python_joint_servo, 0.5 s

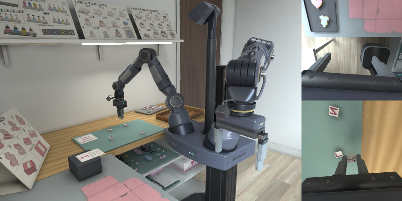R joints 31 16 -33 99 -1 50 -69, 260 -565 881, 0 0 -100, 15 -99 0, 25. L joints 21 14 -3 76 -18 82 -23, 421 463 1052, 0 0 -100, 0 -100 0, 110. Torso joints 468. Base. Camera 902 755 1339, -55 -80 -23, -82 58 -4
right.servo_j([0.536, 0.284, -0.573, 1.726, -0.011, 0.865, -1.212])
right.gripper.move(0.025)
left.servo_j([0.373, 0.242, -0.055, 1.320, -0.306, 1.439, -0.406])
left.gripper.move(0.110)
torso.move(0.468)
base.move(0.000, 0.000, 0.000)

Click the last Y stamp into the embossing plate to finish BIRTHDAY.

right.servo_j([0.854, 0.243, -0.603, 1.725, 0.110, 0.872, -1.657])
right.gripper.move(0.000)
left.servo_j([0.372, 0.243, -0.055, 1.319, -0.306, 1.438, -0.405])
